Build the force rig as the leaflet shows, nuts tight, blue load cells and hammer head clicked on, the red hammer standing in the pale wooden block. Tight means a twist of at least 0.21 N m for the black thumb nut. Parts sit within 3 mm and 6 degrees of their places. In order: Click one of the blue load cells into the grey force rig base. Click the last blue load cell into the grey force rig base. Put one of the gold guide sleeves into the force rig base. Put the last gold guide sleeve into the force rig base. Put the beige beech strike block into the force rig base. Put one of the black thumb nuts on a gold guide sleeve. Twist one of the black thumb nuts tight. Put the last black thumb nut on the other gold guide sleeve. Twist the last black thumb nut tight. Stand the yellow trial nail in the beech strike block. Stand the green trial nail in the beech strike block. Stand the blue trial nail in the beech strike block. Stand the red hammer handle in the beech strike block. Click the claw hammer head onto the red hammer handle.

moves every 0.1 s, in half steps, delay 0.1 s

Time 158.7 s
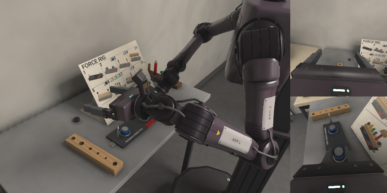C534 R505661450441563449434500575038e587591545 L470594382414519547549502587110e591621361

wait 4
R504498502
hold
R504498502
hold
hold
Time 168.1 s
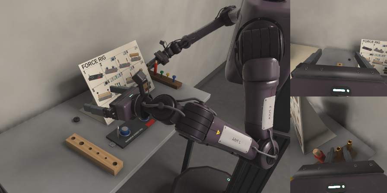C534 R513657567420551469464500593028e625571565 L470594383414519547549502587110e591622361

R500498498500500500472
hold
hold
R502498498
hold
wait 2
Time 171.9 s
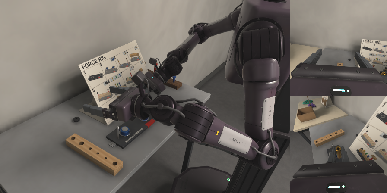C534 R493632435426552458450500587014e577591537 L470594382414519547549502587110e591622361

R443504423
R447514432500498500500
R466534458
R489550485
R502538500
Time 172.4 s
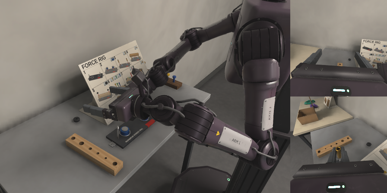C534 R478635416427552456448500586014e564593517 L470594382414519547549502587110e591622361

R504516504
hold
hold
hold
hold
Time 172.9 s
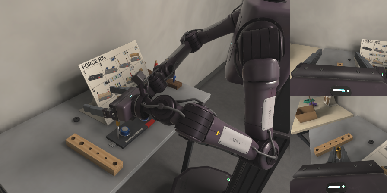C534 R478641416427552456448500586014e565594515 L470594383414519548549502587110e591622361

hold
hold
R502498504
R504498504
R504496504
hold
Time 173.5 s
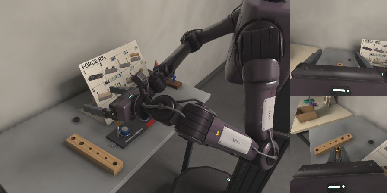C534 R478641416427552456448500586014e565594516 L470594382414519548549502587110e591622361

hold
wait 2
R504502502
R504504502
R504506502
R504508500
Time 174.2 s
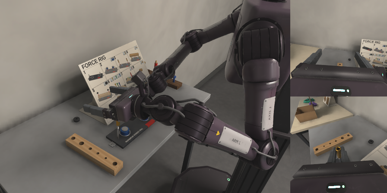C534 R478642416427552456448500586014e565594516 L470594382414519548549502587110e591622361

R502508500
R502508500
R502510502
R504510502
R504508502
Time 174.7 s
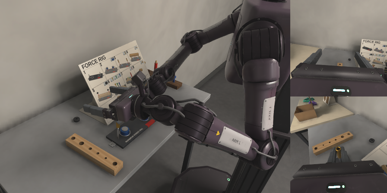C534 R478644416427552456448500586014e565595515 L470594382414519548549502587110e591622361

R504508500
R504510500
R502508502
R504510502
R504510502
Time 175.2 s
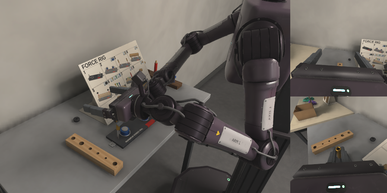C534 R478648416427551456448500586014e566596514 L470594382414519548549502587110e591622361

R504510502
R504510502500500500500
R504510502
R504508502
R504508502
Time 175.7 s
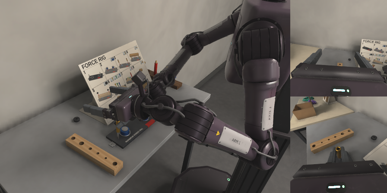C534 R478651416426551456448500586014e566597513 L470594382414519547549502587110e591622361

R504510502
R504510502
R504508502
R504508502
R504510502
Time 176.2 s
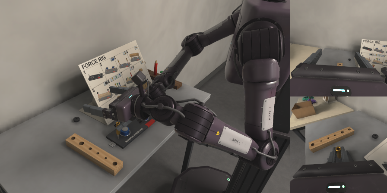C534 R478654416427551456448500586014e566597512 L470594382414519548549502587110e591622361

R504510502
R504508502
R504508502
R504510500
R504510500
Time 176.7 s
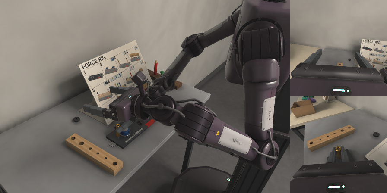C534 R478657416427551456448500586014e567598511 L470594382414519547549502587110e591622361

R504508502
R504508502
R504510502
R504508502
hold
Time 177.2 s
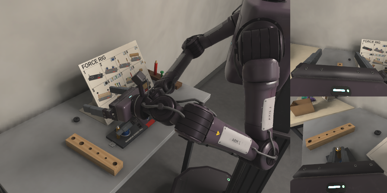C534 R478660416427551456448500586014e567599510 L470594382414519548549502587110e591622361

hold
R504500502500500500510
R504500502500500500509
hold
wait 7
R502484500
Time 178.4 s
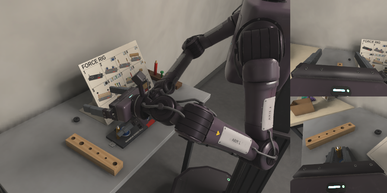C534 R478661416427551456448500586023e567600510 L470594382414519548549502587110e591622361

R500452500
R504426508500500500514
R513418527500502500500
R524430549500504500500
R535458574500504500500
